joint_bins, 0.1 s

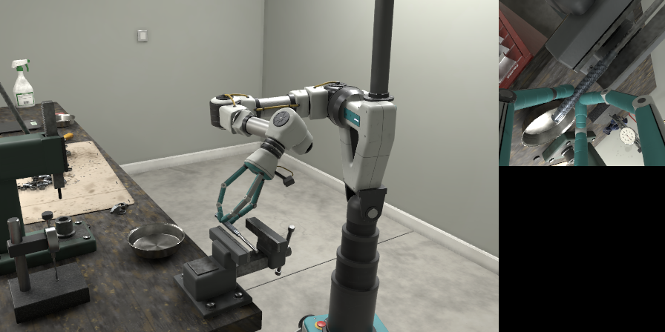R joints 90 4 -92 124 42 -92 85, 497 241 117, 62 32 -72, 59 43 69, 5, tips 0 -17 199, -1 3 195, -6 2 200. Torso joints 324. Base. Camera 658 1269 655, -20 -91 -35, -98 20 2

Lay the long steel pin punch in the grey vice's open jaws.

127 128 125 127 125 130 129 56 128 128 128 128 128 128 128 128 128 128 128 128 128
